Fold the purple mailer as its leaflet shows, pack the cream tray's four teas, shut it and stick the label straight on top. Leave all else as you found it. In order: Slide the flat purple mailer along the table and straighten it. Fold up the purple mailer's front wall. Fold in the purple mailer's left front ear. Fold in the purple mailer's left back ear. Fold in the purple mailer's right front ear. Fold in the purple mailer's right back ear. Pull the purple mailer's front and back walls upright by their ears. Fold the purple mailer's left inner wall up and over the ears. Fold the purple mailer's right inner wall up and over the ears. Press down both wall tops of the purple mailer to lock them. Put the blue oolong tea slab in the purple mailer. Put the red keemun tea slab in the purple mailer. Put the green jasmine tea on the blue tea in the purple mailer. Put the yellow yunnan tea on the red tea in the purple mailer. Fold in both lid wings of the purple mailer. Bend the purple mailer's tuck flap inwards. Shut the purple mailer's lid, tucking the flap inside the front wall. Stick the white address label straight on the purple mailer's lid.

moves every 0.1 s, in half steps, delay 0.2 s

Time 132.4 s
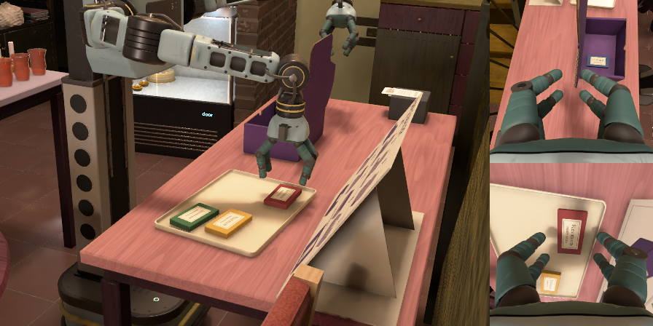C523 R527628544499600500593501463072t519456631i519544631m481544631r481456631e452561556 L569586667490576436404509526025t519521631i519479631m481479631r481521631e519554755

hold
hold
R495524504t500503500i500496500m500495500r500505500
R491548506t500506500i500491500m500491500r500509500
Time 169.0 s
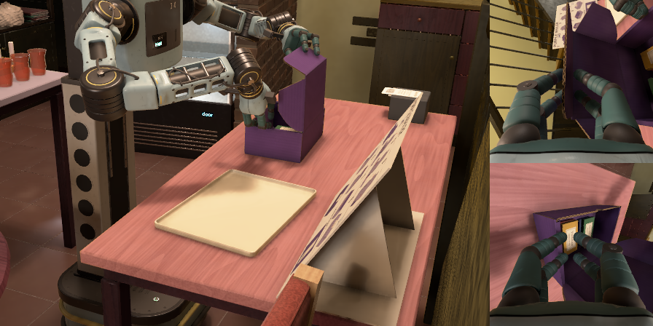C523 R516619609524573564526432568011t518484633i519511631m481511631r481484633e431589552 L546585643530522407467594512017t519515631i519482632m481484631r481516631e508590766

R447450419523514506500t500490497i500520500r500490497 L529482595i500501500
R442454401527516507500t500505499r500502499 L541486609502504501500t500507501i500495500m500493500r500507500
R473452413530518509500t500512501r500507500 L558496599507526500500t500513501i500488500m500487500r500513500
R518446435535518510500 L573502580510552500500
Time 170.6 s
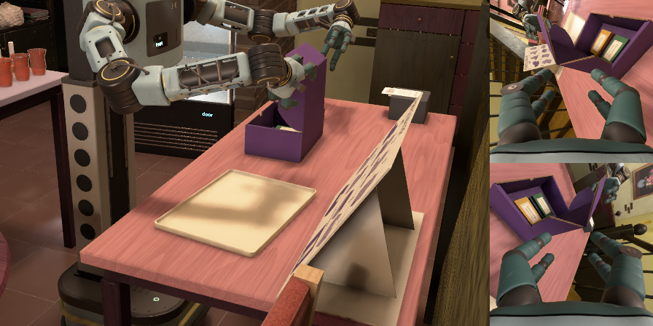C523 R534591585537541583551416518055t518464631i519535631m481535631r481464631e440585553 L565591666472541413474584548055t519535632i519465631m481465631r481535631e517587753

R504498519 L489498485
R510500538 L483498469
R514500546 L479500461
R512500542 L482500463
R508498535 L480500469
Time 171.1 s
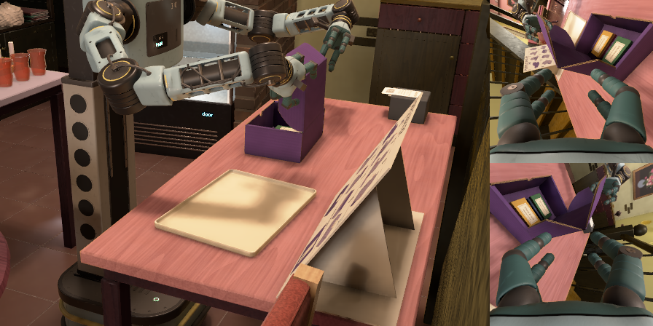C523 R535591588537541583551416518055t518464631i519535631m481535631r481464631e441586554 L564591663472541413474584548055t519535632i519465631m481465631r481535631e517587753

R504498532 L482498473
R503498527 L484498477e505498493
R503500524 L486498481t500500499
R503500517t500501500 L490498486
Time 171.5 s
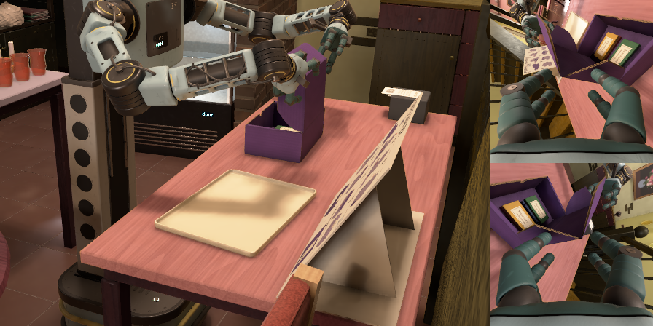C523 R537590594537541583551416518055t518464631i519535631m481535631r481464631e442587555 L561591657472541413474584548055t519536632i519465631m481465631r481535631e518588751

R501500513 L492500490
hold
Lt499499500
hold
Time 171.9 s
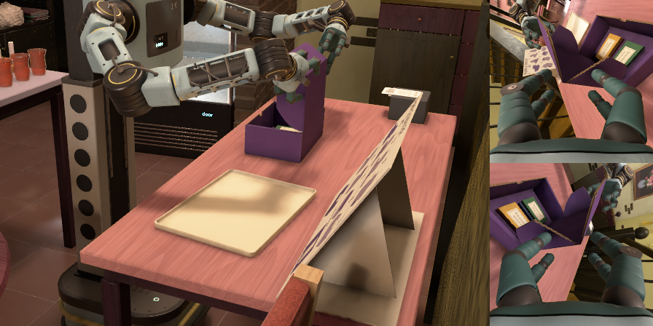C523 R538591597537541583551416518055t518464631i519535631m481535631r481464631e443587555 L560591655472541413474584548056t519536631i519465631m481465631r481535631e518588750

hold
R502498511e506494502 L494498488
R506498519499498497500 L489498478
R508500523 L487500474t500499501
R506502519 L486504478498498499500t501499501
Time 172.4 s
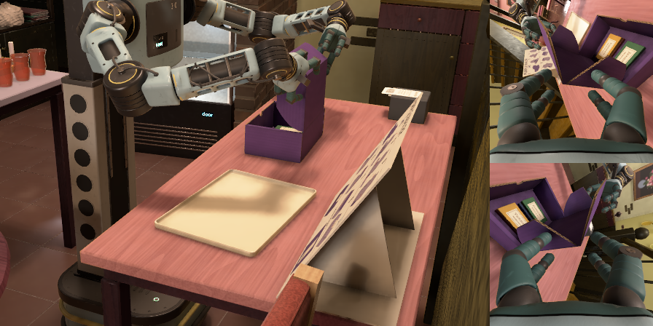C523 R538591598537541583551416518055t518464631i519535631m481535631r481464631e443587555 L559591654472541413474584548055t518536631i519465631m481465631r481535631e518588750

R503510514t501501500 L489510488498498496500
R496516509498500496500 L489516495
R487518508496500488500 L484516501495500487500
R477516508493500478500 L478514507492500480500t500501500
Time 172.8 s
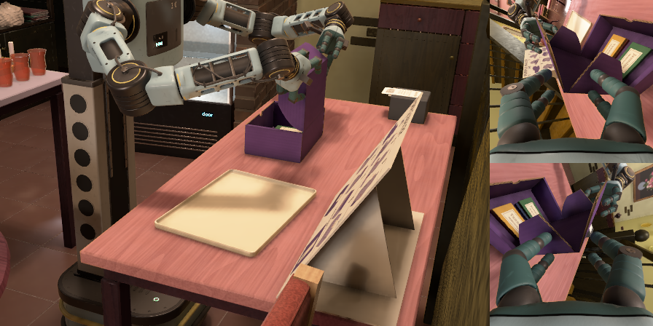C523 R539591601537541584550416519055t519465631i519535631m481535631r481464631e444587556 L558592650473541413474584547054t519535631i519465631m481465631r481535631e518589749

R468510512491500472500 L468512512489500470500
R460508516488502468500t499500500 L460510516488500468500t500502500
R459510518487500466500t499499500 L458510515487500466500
R460512516487500466500m500501500 L458512515487500466500t500502500m500499500
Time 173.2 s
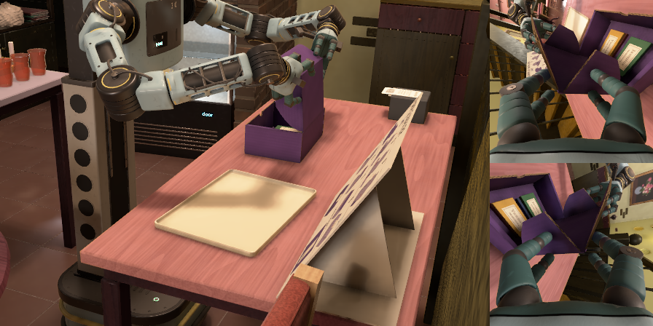C523 R536594602541540582541412522055t519465631i519537631m481535631r481464631e439589554 L555594651477540411483588544056t519535631i519463631m481465631r481535631e515591753

R463516515487500466500 L459516513487500466500
R460520516485500465500t500499500e439502489 L458518515486500464500
R457524516481500460500 L455524515487500459500
R453530519478500458500t500498500m500501500r500499500 L454528517488500455500t500502500m500499500r500501500e456494552
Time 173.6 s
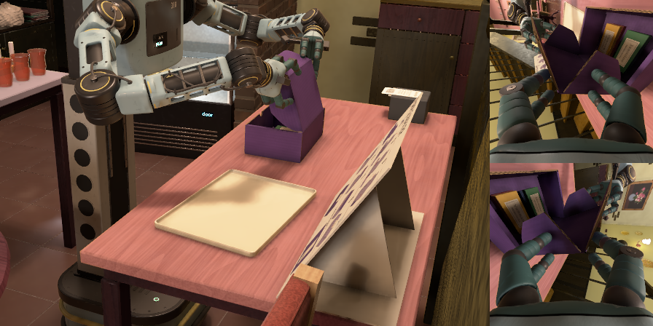C523 R529596605550537578521407530057t518464631i519537631m481536631r481464631e428592552 L547596654486537408504593537057t519536631i519463631m481464631r481535631e509593762

R454534517478500458500i500499499 L456534518488500455500i500501499
R457536516477500462500 L459536518491500457500
R465532512480502466500 L465534515491498460500r500501500
R472526505482504470500t500499500i500499500m500502500r500499500 L472526512493498464500t499500500
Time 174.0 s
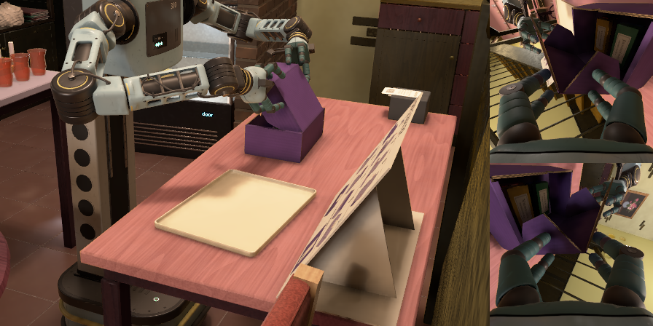C523 R522601607559533574498409542059t518463631i519538631m481536631r481464631e416591550 L540601657496533406528591530059t519538631i519463631m481464631r481536631e501592771

R479508478488514489500 L483516507495498475500
R484490450495528511500r500499500 L491508503i500502500
R486476436499542533500 Lt500499500
R485468444502552546500i500500501
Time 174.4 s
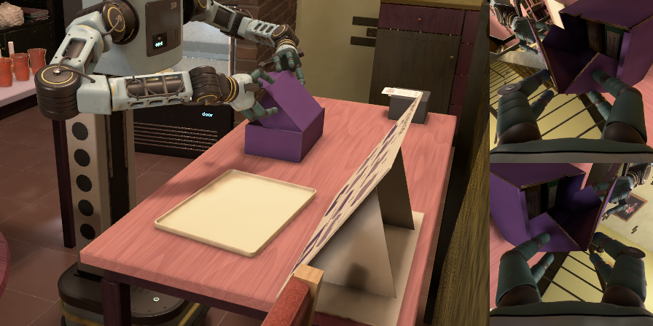C523 R517605606567531568489415551060t518462631i519538631m481538631r481463631e407589550 L536605659503530405545585528060t518538631i519462630m481464631r481536631e495591777

R485466458505562557500i500501500 Li500503501
R487466469507570561500 Lt501499500
R493464478506578565500
R496462485506582565500
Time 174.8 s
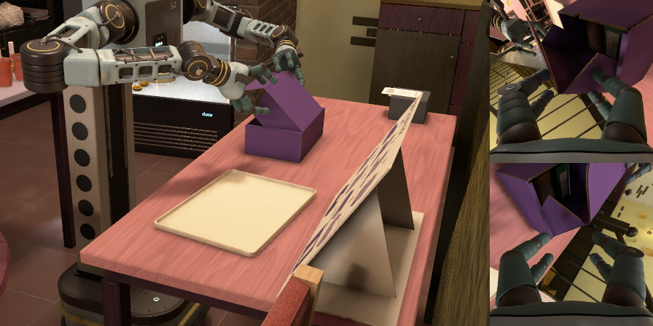C523 R515600597572551547528417548060t518462631i519538631m481538631r481463631e402575547 L536606659503529405545585528059t518538631i519462631m481464631r481536631e495591777

R494458501505584567500
R487454518505584567500 Lt500498500i500503500
R480452535504582568500e691490533
R476454545503580570500e676442542
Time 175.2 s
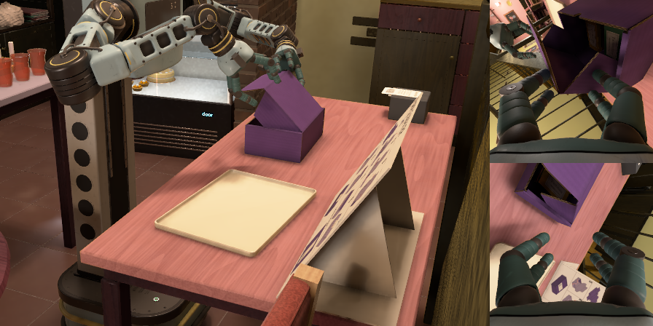C523 R514595595562577516574436520061t518462631i519538631m481538631r481462631e416580547 L536605659503530405545585528059t519537631i519463631m481464631r481536631e495591777

R480464540503572566500e635414537
R484476530502564557500e595406534
R490486515501544537500e553434522 Li500504500
R494490505501524520500
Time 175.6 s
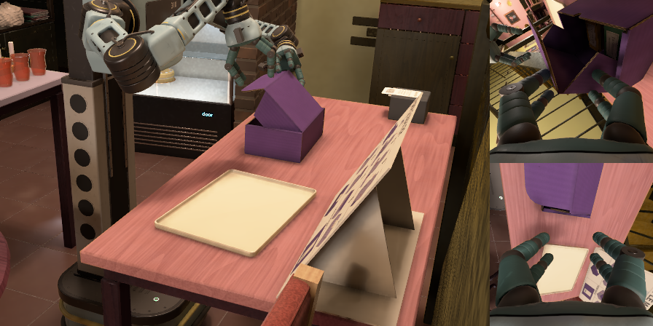C523 R510588601530595497593470479061t518462631i519538631m481538631r481462631e445574553 L536606659503529404545585528058t519537631i519462631m481464631r481536631e495590777

R494498501
hold
hold
hold
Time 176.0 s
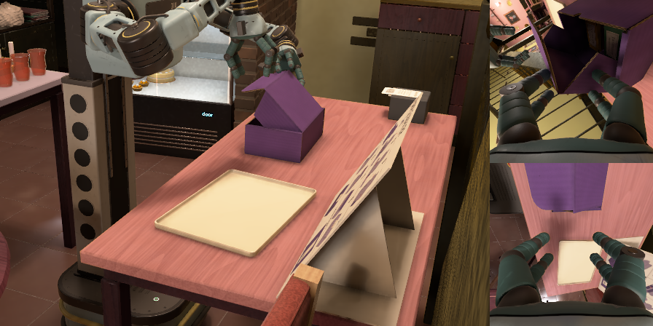C523 R509587602517598493592482465061t518462631i519538631m481538631r481462631e452565556 L536606659503529404545585528058t518537631i519463631m481464631r481536631e495591777

Li500504499
R503500509502498501500e507492507
R512504532502500504500e521474515
R527508567504500508500e545454534 Lt501499501
R541514606503500509500e566436556
R549518629505500511500e582436579
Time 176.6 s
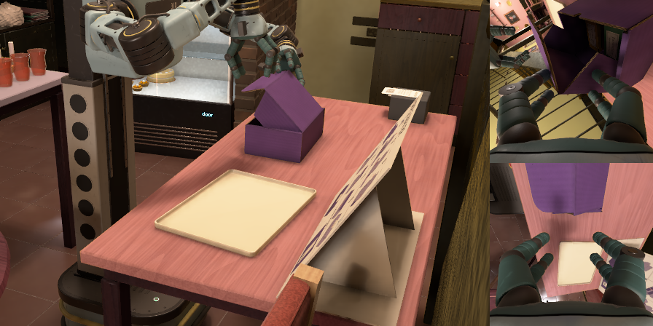C523 R510587604516599494592483465061t518462631i519538631m481538631r481462631e453564557 L536606659503530405545585528058t518537631i519463631m481464631r481536631e495591777

R552524636505500511500e584456590 Lt500499500
R544528616506500509500 Li500504500
R529534578505500506500
R515540542504500505500 L504494508
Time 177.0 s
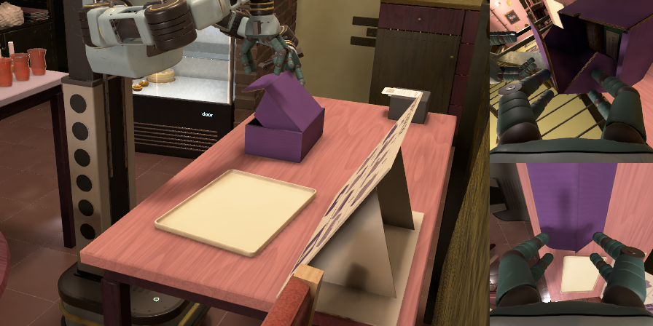C523 R518591623509600496593490465061t518462631i519538631m481538631r481462631e465554568 L536606659503529405545585528057t519536632i519463631m481464631r481536631e495591777

R504542515 L516482526504502501500t500500499
R499536504 L537476535514506507500t500489499i500501500m500511500r500489500
R496526502502500497500 L555478526532510520500t500488499i500499500m500512500r500488500
R496514502499500494500 L574488502547514530500t500488500m500512500r500488500
